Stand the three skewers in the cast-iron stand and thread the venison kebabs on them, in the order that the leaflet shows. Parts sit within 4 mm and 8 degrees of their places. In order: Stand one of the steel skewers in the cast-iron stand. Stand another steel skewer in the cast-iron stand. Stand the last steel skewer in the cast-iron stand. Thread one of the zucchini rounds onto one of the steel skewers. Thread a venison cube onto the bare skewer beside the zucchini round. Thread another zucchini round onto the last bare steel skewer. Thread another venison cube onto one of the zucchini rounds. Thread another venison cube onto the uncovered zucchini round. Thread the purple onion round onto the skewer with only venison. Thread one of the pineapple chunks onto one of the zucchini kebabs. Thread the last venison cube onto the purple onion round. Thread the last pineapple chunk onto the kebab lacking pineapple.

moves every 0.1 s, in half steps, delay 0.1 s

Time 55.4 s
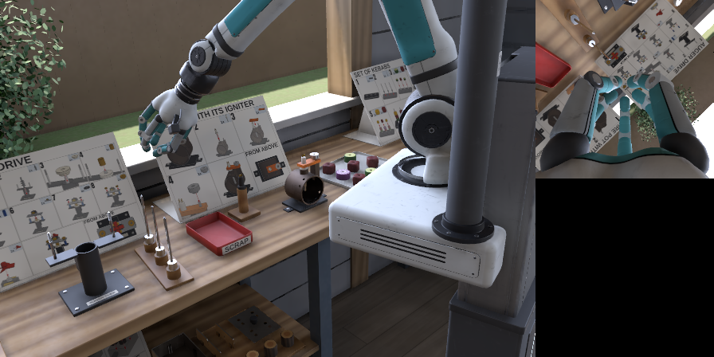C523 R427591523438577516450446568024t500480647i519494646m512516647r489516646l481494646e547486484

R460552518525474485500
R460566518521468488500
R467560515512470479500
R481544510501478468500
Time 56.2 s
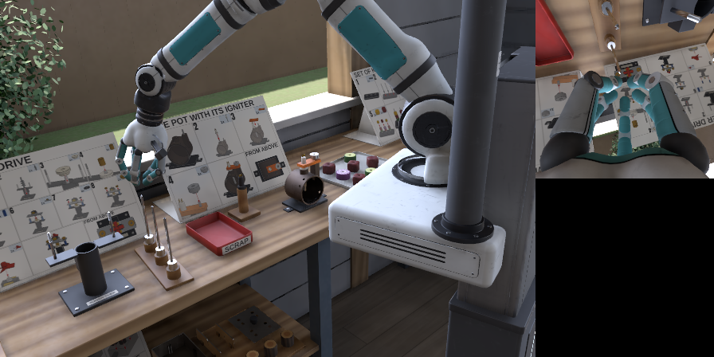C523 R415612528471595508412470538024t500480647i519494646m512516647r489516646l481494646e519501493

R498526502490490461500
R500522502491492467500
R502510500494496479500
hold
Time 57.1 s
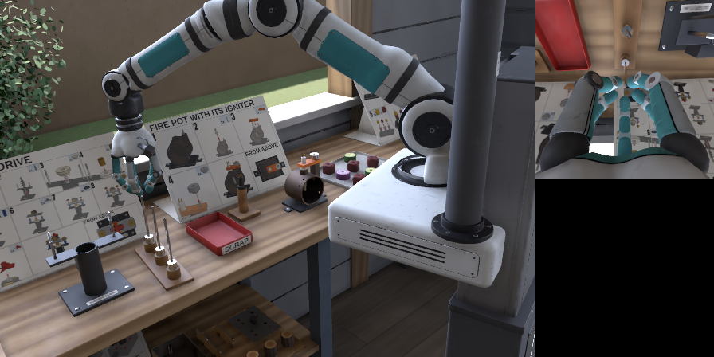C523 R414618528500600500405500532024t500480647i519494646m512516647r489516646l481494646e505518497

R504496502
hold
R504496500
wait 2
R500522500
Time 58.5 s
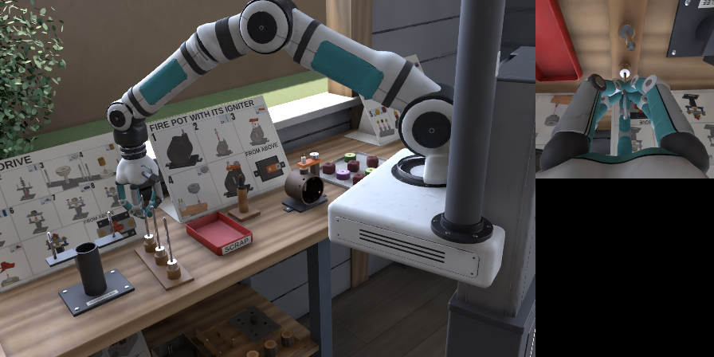C523 R414635528500600500405500532010t500487645i512496644m507510645r492511644l488496644e500525499

R504498502i504499503r498503503l496499503
R504498502t500497502m503503502l496498503
Rt500503501i498501501m499498501r501499501l501500501
Ri496501501m497497501r503497501l504501501
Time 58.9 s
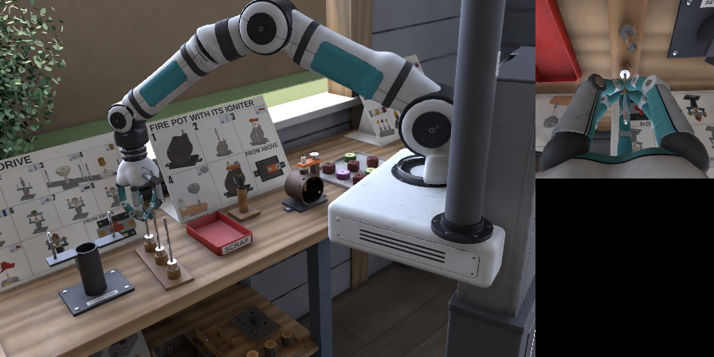C523 R414636528499600500405500532013t500485646i514495646m508511646r491512646l486496646e500525499

R502498500t500505500i495501500m497497500r503496500
Rt500501499i498501499m499498499r501498499l501500499
Rt500506497i492503495m495493495r505493495l508502495
Rt500502499i497501499m499498499r501498499l503501499
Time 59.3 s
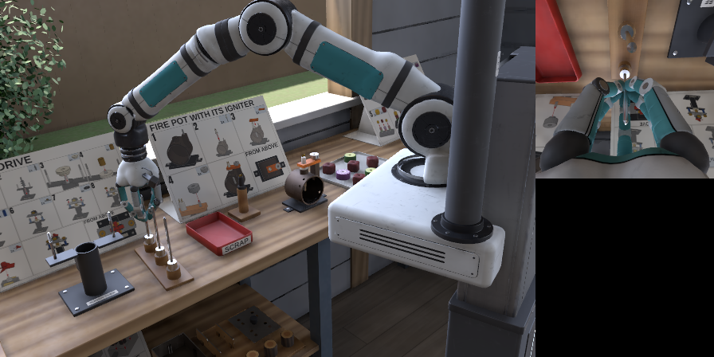C523 R414636528499600500405500532007t500489647i512496647m507509647r493510647l488496647e500526499

Rt500502499i495502498m497496498r503496498l504501498
Rt500507496i488504493m494490493r507491494l510503494
Rt500512493i483505488m490485489r510486489l515505490
Rt500508496i489504493m493490493r507490493l511504494
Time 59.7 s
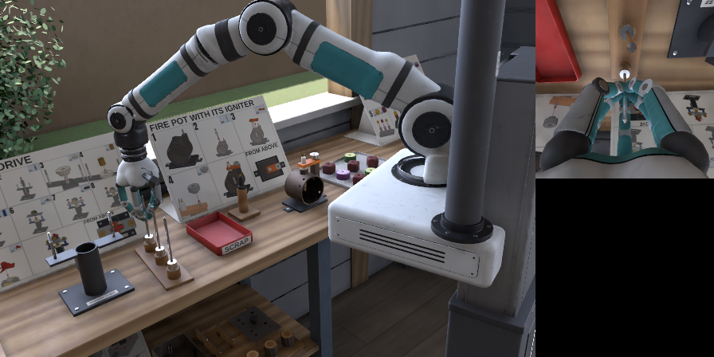C523 R414636528499600500405500532002t500490646i509497646m505507646r495507645l491497645e500526499

Rt500507496i490503494m494492494r507492494l509504495
Ri491503495r506492494
Rt500506497i491502495m495493495r506493495l508503495
Ri492502495
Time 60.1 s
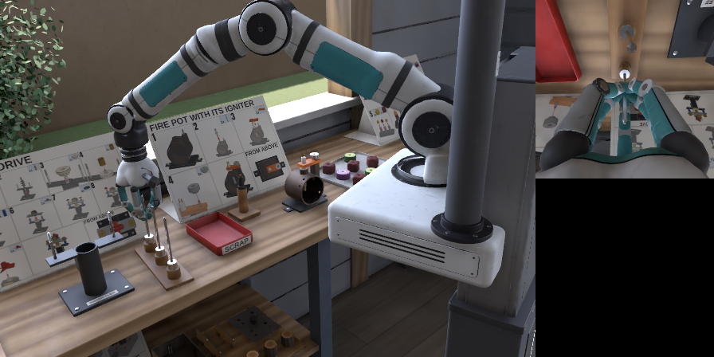C523 R414636528499600500405500532001t500491646i509497646m505507646r495507645l492497645e500526499

Rt500505497m495494495r505494495l507502496
Ri493502496m495495496l506502496
Rt500504497i494502496m496495496r504495496
R504496500l505502497
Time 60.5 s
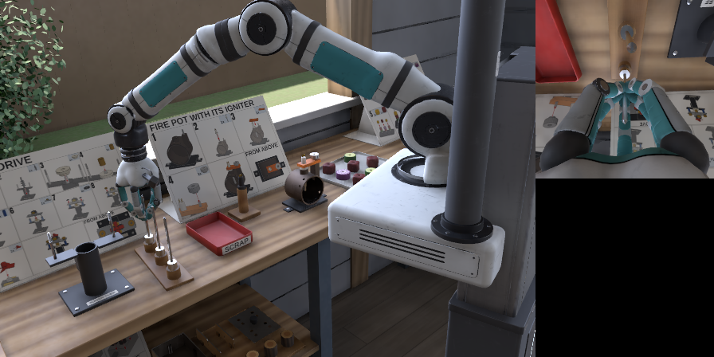C523 R414636528499600500405500532002t500491646i509497646m505507646r495507645l492497645e500525499

Rt500505497l506502496
Rt500506497i492502496m495493496r506493495l507503496
Ri491502495m494492495r506492494l509503495
Rt500507496i490503494m493492494
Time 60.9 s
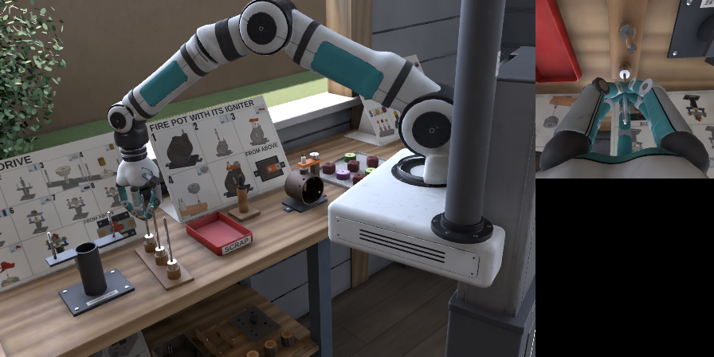C523 R414636528499600500405500532002t500491645i509497646m505507646r495507645l492497645e500525499

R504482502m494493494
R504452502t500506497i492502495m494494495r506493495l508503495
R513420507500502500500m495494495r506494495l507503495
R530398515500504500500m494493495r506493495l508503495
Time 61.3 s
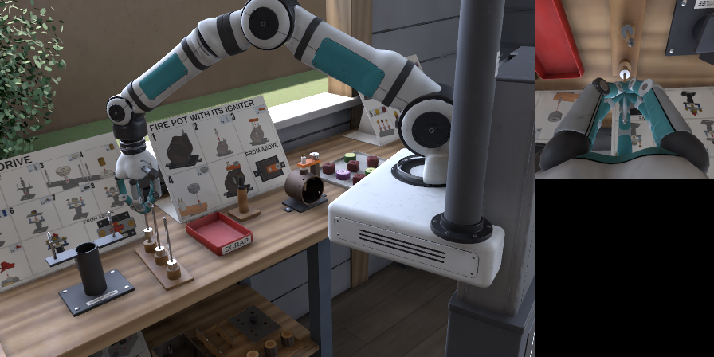C523 R414629528499600500405499532001t500491646i509497646m505507646r495507645l492497645e501523499

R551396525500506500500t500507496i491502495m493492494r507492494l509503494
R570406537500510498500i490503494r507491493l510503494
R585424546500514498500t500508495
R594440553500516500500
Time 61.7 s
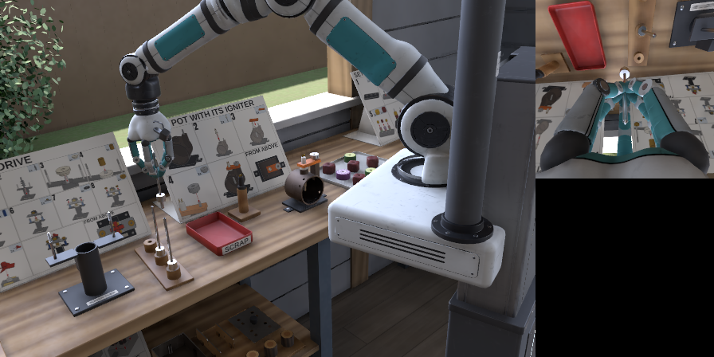C523 R426608535499600500408499538001t500491646i509497646m505507646r495507645l492497645e513509498

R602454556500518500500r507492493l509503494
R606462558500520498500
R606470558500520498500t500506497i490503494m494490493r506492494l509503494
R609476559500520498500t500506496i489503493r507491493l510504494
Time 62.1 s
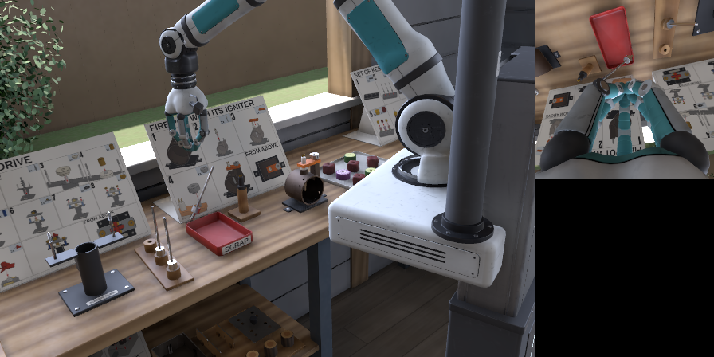C523 R448599547499600500414499551001t500492645i508498645m504508646r495506645l492497645e528497499

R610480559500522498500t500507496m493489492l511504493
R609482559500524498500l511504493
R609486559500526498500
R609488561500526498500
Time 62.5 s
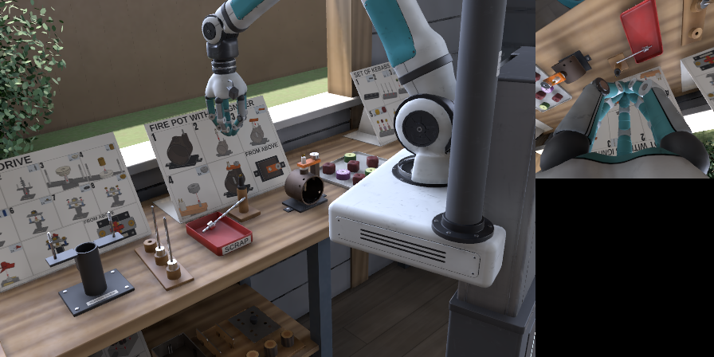C523 R472595560499600500424500565003t500490646i509497646m505508646r494507645l491496645e542491499

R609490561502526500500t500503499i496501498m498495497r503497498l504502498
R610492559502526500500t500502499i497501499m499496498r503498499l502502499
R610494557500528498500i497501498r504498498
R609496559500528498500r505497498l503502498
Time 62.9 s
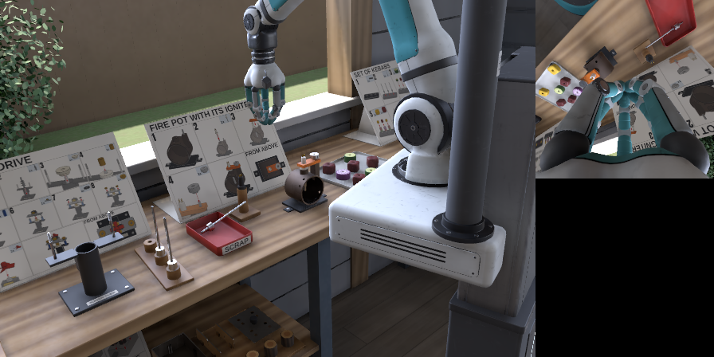C523 R496593573499600500439499579005t500489647i510497647m506509647r494508647l490496646e552488500

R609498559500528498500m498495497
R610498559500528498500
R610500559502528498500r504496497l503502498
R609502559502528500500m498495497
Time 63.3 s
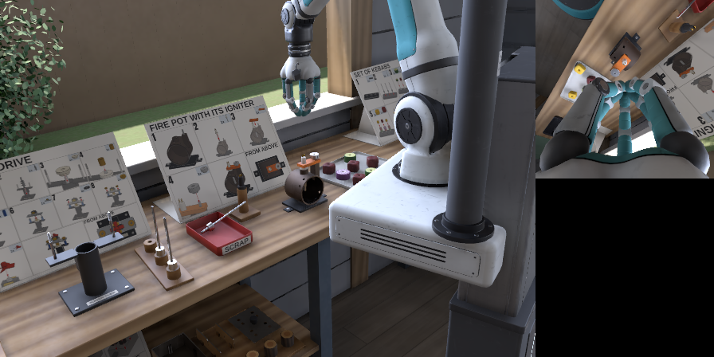C523 R520593587499600499458500591005t500489646i511497646m507509647r494508647l490496646e558487503

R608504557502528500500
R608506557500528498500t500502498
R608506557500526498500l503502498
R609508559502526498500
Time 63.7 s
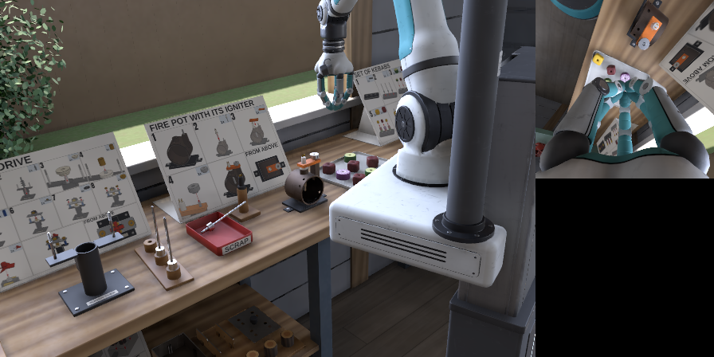C523 R544594600499600499478500598005t500489646i511497646m507509647r495508647l490496646e564489509

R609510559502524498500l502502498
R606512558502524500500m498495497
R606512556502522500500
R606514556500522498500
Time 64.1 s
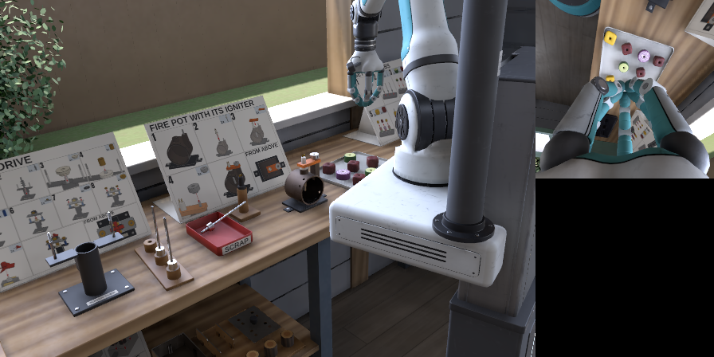C523 R568597613499600500497500600005t500489646i511497646m507509647r495508646l489496646e570493518

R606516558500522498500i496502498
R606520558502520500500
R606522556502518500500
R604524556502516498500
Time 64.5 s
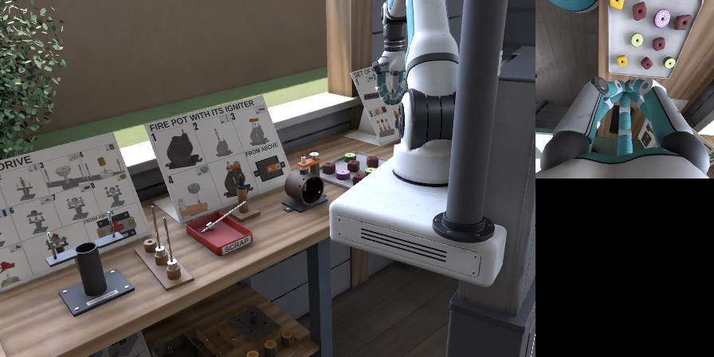C523 R592601626499600500512500599005t500489646i511497646m507509647r495508646l489496646e579502530

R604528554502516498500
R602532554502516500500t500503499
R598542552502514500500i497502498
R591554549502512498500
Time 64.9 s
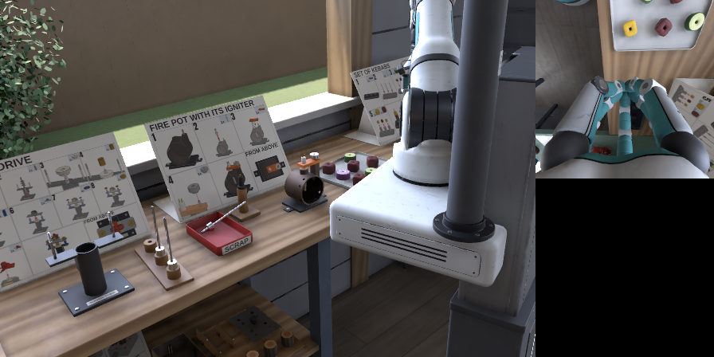C523 R615608639499600500524501597005t500489646i511497647m507509647r495508646l489496646e589516542

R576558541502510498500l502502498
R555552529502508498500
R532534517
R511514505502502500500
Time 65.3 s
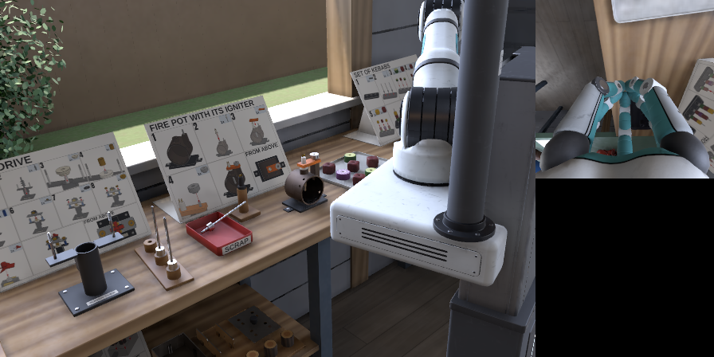C523 R630620647500600500531500595005t500489646i511497646m507509647r495508646l489496645e598536552

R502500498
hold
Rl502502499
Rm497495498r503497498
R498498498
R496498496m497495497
